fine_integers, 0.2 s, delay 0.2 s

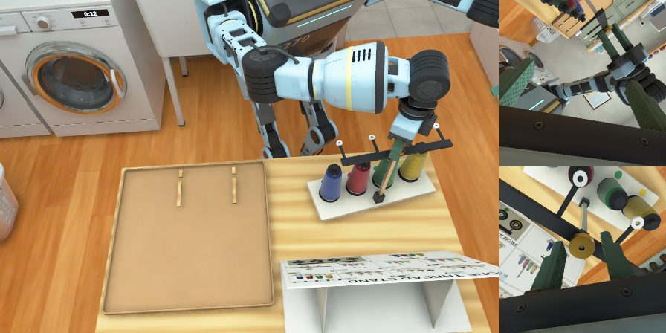R 598 -78 259, 1 -2 -100, -50 86 -2, 42. L 616 184 317, -27 -89 -38, 50 -46 73, 110. Base. Camera 950 -582 1008, -52 21 -83, 46 89 -6
59787,-7792,25877,-8144,30288,-377,4230,61623,18375,31722,19758,3615,-6208,11000,0,0,0

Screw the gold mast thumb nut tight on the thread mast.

59787,-7792,25877,-8090,30307,-375,15,61600,18365,31698,19758,3618,-6209,11000,3,-2,1
